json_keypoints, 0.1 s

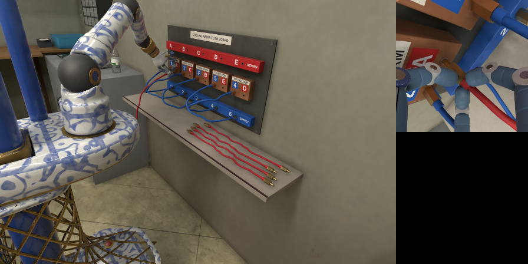R 635 423 992, 69 1 -72, -72 -1 -69, 13, tips 0 -14 132, 12 6 132, -13 8 133. Base. Camera -92 -741 1314, 56 69 -46, 79 -61 4
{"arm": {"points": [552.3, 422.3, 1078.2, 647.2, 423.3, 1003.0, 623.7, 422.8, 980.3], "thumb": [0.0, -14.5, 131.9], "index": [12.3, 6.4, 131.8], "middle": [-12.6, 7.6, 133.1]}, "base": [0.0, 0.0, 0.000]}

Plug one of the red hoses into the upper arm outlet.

{"arm": {"points": [549.4, 421.6, 1076.6, 645.8, 423.0, 1004.5, 632.5, 422.8, 989.6], "thumb": [0.0, -9.5, 127.9], "index": [2.3, 1.4, 124.8], "middle": [-0.6, 0.6, 124.1]}, "base": [0.1, 0.2, 0.000]}
